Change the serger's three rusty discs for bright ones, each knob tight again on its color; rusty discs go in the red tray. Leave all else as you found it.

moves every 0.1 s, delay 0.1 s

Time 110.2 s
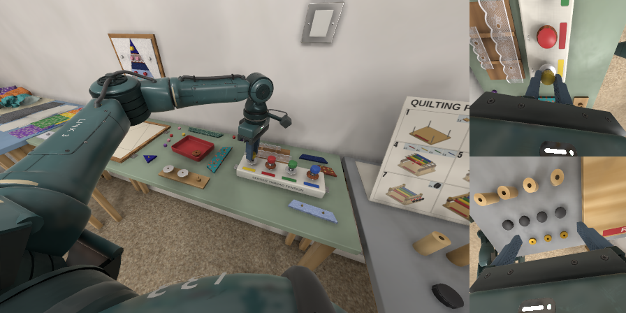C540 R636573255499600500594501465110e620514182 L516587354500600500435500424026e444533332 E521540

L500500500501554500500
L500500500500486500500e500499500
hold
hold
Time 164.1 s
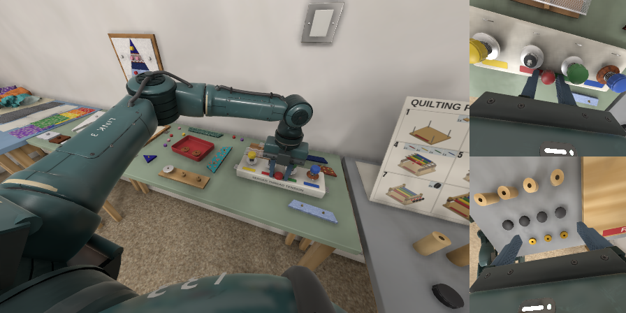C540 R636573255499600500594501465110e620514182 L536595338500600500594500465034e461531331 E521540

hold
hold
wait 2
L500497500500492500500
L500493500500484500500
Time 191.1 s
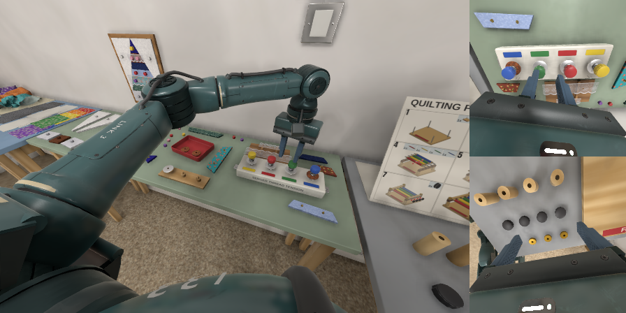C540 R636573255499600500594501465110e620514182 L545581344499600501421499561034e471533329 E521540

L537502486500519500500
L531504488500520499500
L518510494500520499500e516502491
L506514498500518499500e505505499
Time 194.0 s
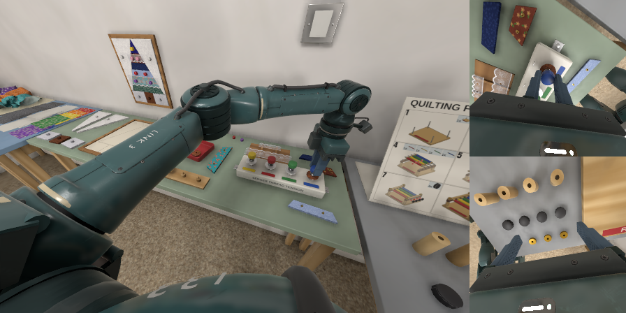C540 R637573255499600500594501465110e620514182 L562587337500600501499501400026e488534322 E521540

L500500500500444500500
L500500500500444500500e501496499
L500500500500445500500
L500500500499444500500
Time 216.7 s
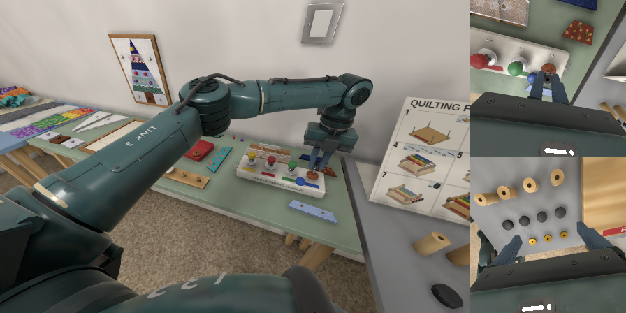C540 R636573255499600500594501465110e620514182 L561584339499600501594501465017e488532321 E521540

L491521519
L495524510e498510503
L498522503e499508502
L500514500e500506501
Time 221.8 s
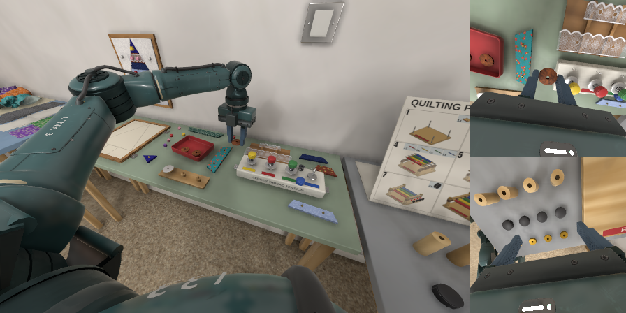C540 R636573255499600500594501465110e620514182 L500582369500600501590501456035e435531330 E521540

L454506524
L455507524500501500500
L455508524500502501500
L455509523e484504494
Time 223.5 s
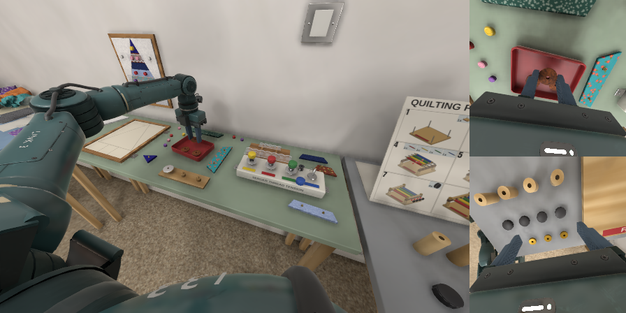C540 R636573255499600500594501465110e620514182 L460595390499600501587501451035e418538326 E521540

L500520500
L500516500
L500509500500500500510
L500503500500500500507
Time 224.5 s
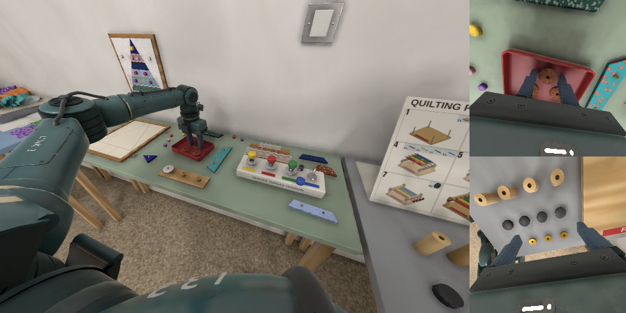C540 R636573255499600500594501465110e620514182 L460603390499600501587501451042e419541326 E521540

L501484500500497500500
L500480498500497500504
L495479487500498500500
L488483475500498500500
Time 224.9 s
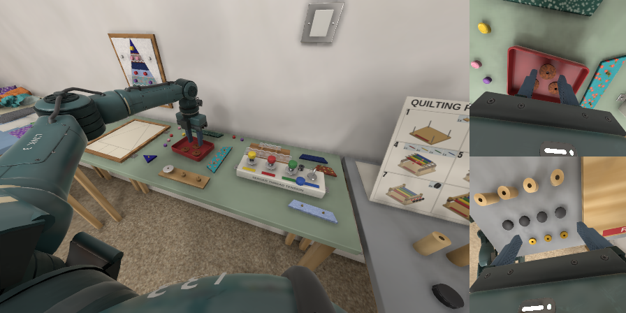C540 R636573255499600500594501465110e620514182 L460596389499600501589501454043e418539326 E521540

L484487465500497499500e465493480
L483492460500497500500
L482496458499497500500
L481499457499497500500
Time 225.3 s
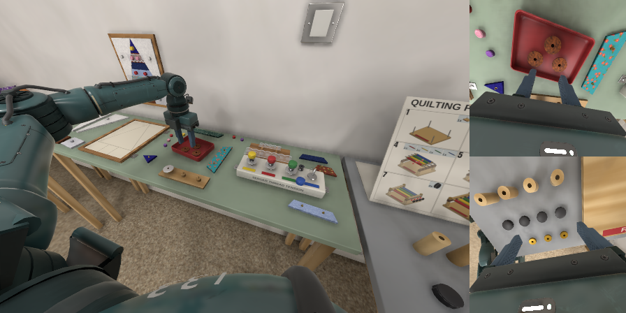C540 R636573255499600500594501465110e620514182 L454591376499600502590501457046e404536318 E521540

L481501458499497500500
L483502460500497500500
L486505467
L489507475499498500500
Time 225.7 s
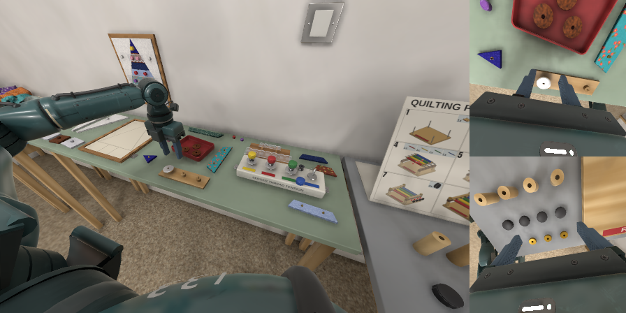C540 R636573255499600500594501465110e620514182 L446591358499600501592501461046e391539306 E521540

L494507487499497500500
L498506496499497500500
L500505499
hold
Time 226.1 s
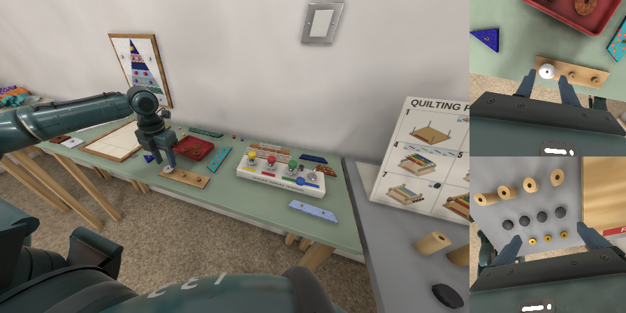C540 R636573255499600500594501465110e620514182 L443594351500600501594501465046e387541301 E521540

hold
hold
L500503500
L499507499
L499512498
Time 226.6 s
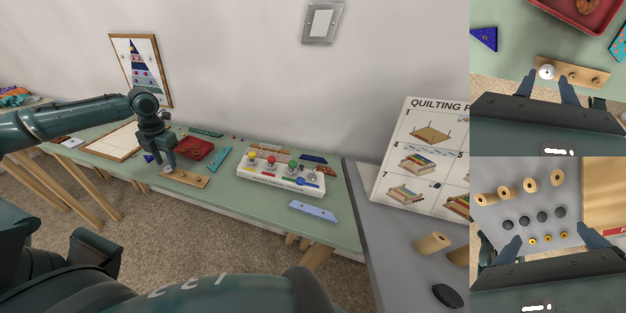C540 R636573255499600500594501465110e620514182 L443595351499600500594501465046e387541301 E521540

L500514499
L500510500
L500505501
L500502500
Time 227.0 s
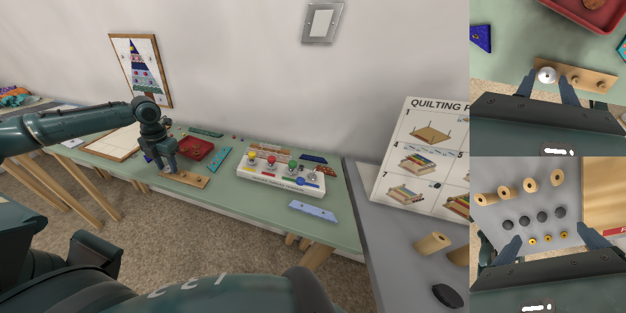C540 R636573255499600500594501465110e620514182 L443600351499600500594501465046e386542301 E521540

hold
hold
L500500500500500500479
hold
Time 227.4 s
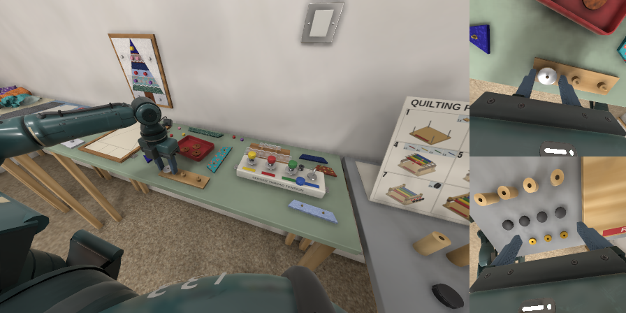C540 R636573255499600500594501465110e620514182 L443600351499600500594501465046e386542301 E521540

hold
hold
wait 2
L500498500
L500495500
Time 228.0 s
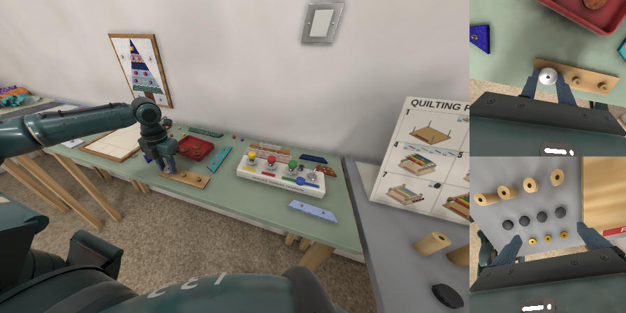C540 R636573255499600500594501465110e620514182 L443600351499600500594501465035e386542301 E521540

L500491500
L502487500
L511482499e505493506
L523478497e511488513
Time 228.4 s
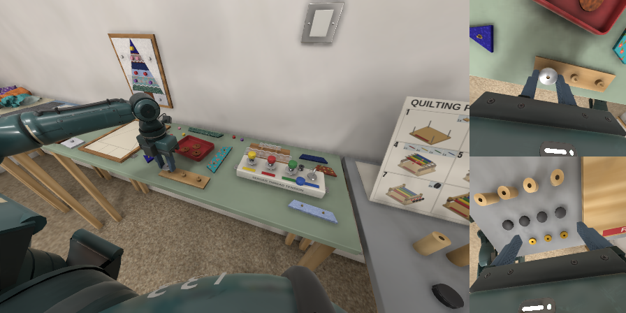C540 R636573255499600500594501465110e620514182 L443597351500600501594501465035e386542301 E521540

L538480495
L548484494
L553488494
L555491494
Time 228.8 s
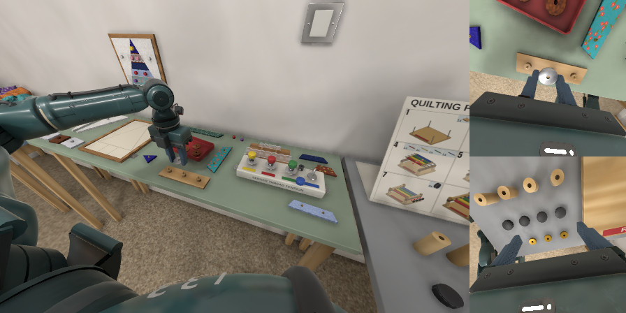C540 R636573255499600500594501465110e620514182 L458588349499600501594501465035e394537309 E521540

L555493494
L555494493
L554494493e543490523
L554495494500500499500e545490520
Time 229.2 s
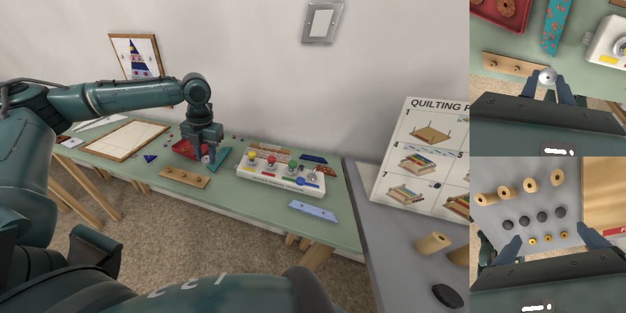C540 R636573255499600500594501465110e620514182 L481585346499600501594501465035e410533322 E521540

L554496494e547491517
L555497493e549493514
L555497493e551494511
L556497494e553497508
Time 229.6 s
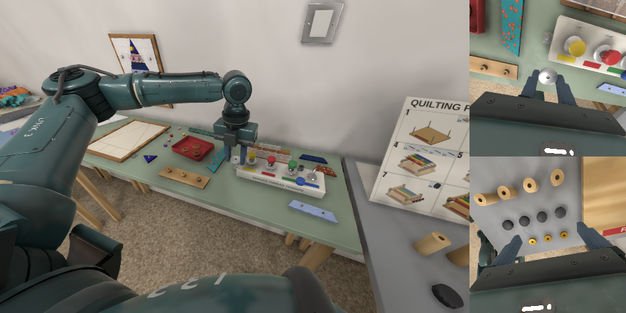C540 R636573255499600500594501465110e620514182 L505583343499600501594501465035e431529329 E521540

L555498494e552499504
L554499494e552499500
L554499493e553499496
L555499494e554501492
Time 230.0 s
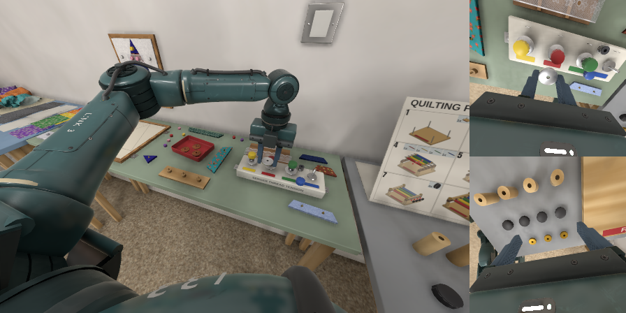C540 R636573255499600500594501465110e620514182 L529582340499600501594501465035e454528331 E521540

L555499494e555501487
L554499494
L547500495
L536502496
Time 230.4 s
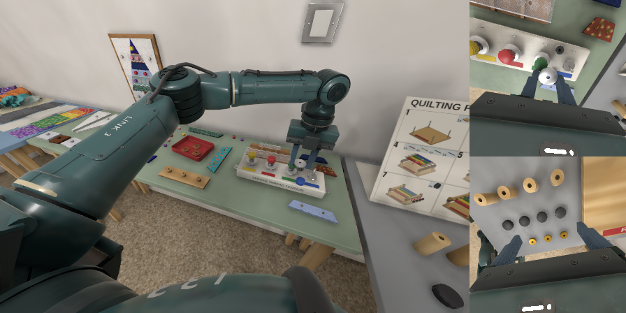C540 R636573255499600500594501465110e620514182 L552582337499600501594501465035e478529326 E521540

L520506499
L507508500
L500506501
L499503501
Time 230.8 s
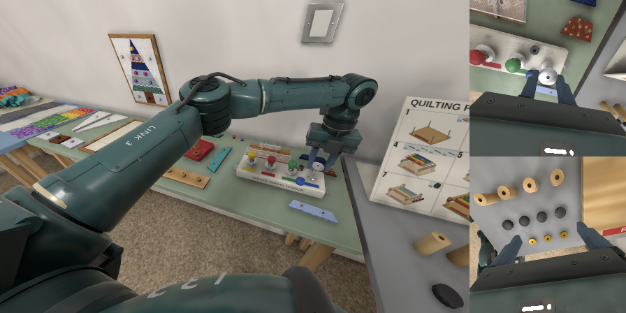C540 R636573255499600500594501465110e620514182 L562584336500600501594501465035e489531321 E521540

hold
hold
hold
L499501500
L499502501
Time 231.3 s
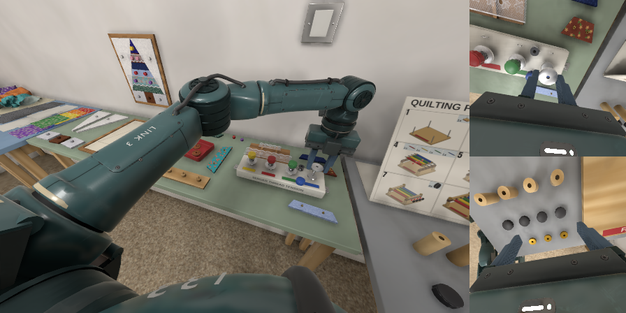C540 R636573255499600500594501465110e620514182 L562585336500600501594501465035e488532321 E521540

L499503501
L500504502
L500504501
L500505500
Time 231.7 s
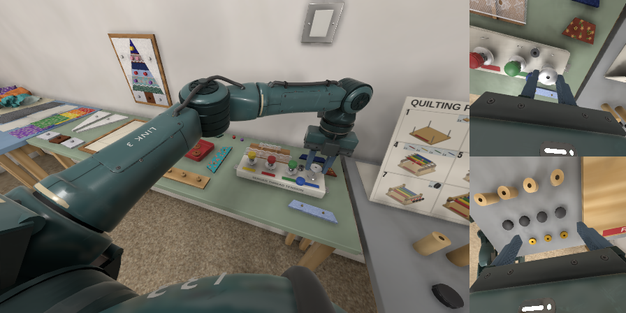C540 R636573255499600500594501465110e620514182 L562586337500600501594501465035e488532321 E521540

L500505500
L500503500
hold
hold
L500503500
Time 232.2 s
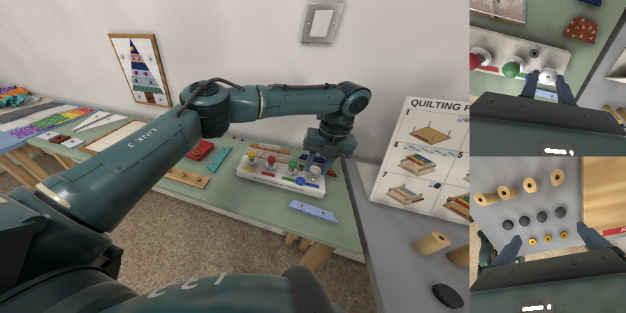C540 R636573255499600500594501465110e620514182 L562587337500600501594501465035e488533322 E521540

L500506500
L500510500
L500512500
L500511500
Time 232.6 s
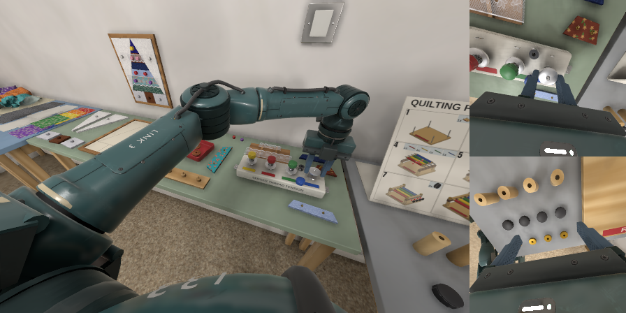C540 R636573255499600500594501465110e620514182 L562590337500600501594501465035e488534322 E521540

L500507500500500500511
hold
hold
hold
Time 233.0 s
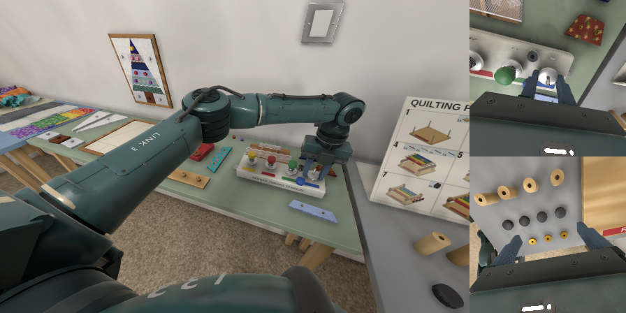C540 R636573255499600500594501465110e620514182 L562593337500600501594501465035e488536322 E521540

hold
hold
L500499500
L500494500
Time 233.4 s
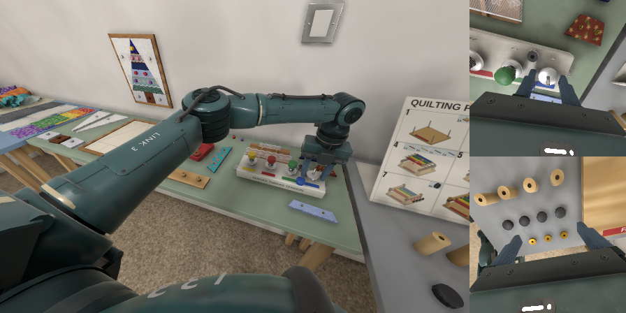C540 R636573255499600500594501465110e620514182 L562593337500600501594501465046e488536322 E521540

L500487501500500500481e500489498
L499477503
L497470507
L491479519
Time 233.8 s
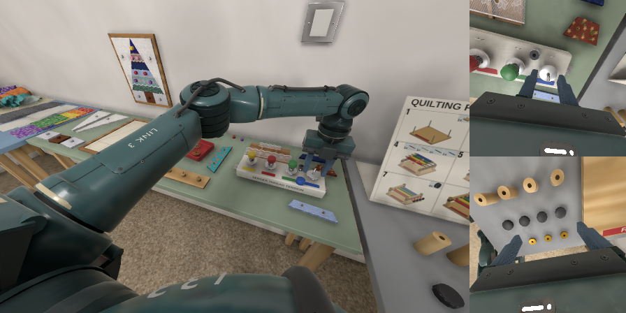C540 R636573255499600500594501465110e620514182 L562587337500600501594501465035e488532321 E521540

L487493529
L489511524
L494521512
L498519504
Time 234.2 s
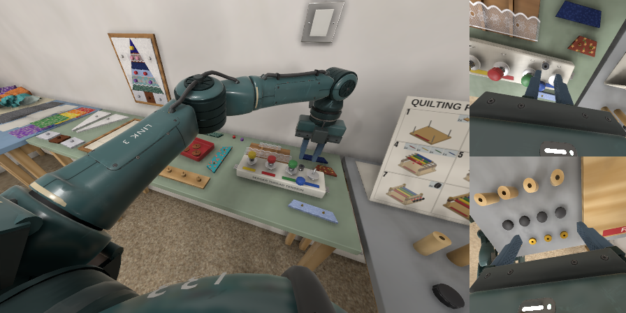C540 R637573255499600500594501465110e620514182 L558583346500600501594501465027e486532322 E521540

L500511501
L500504500
L500502500
hold
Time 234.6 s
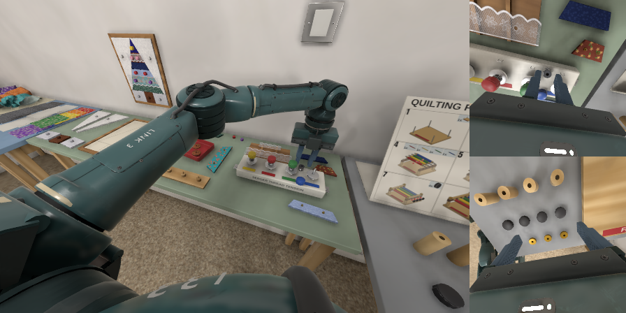C540 R636573255499600500594501465110e620514182 L557589347500600501594501465027e486535323 E521540

hold
hold
L500503499
L500506499
L500510499
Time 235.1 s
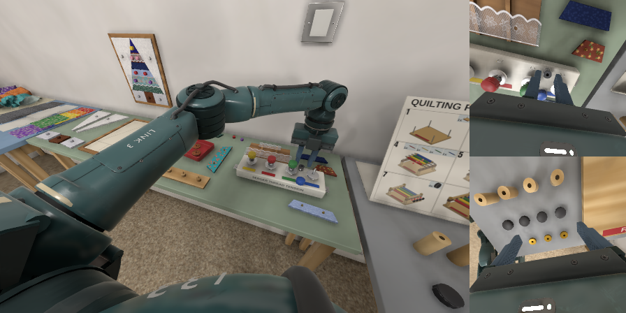C540 R636573255499600500594501465110e620514182 L557590347500600501594501465027e486535323 E521540

L500512500
L500509500
L500505500
L500502500
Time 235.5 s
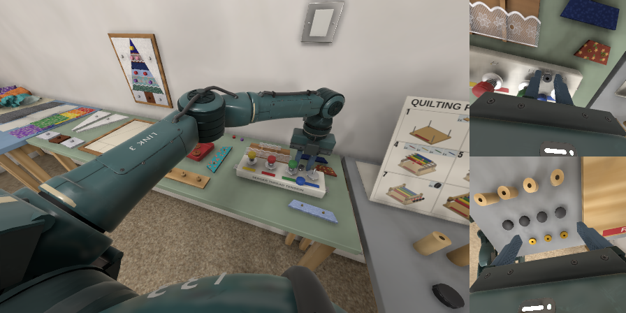C540 R636573255499600500594501465110e620514182 L557594347500600501594501465027e486537324 E521540

hold
L500500500500500500482
hold
hold
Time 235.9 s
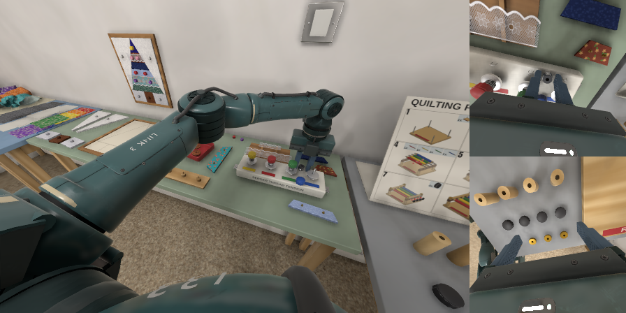C540 R636573255499600500594501465110e620514182 L557594347500600501594501465023e486537324 E521540

hold
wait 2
L500497500
L500494500
L500489500
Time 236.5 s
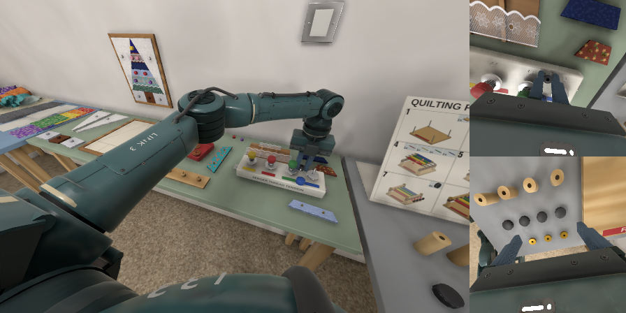C540 R636573255499600500594501465110e620514182 L557594347500600501594501465017e486537324 E521540

L500485500e502490499
L502481497e503488498
L504479493e504488497
L507482486e504489496
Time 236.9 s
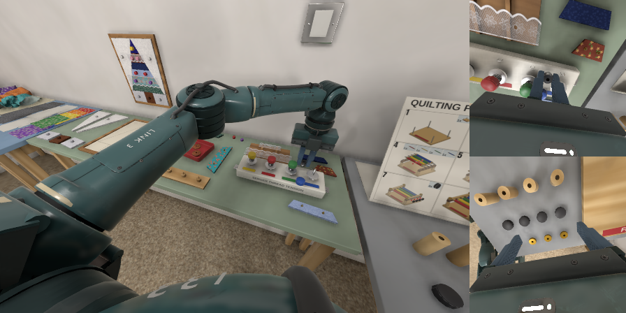C540 R637573255499600500594501465110e620514182 L557588347500600501594501465017e486534323 E521540

L510486480
L510492479
L508498484
L505502492
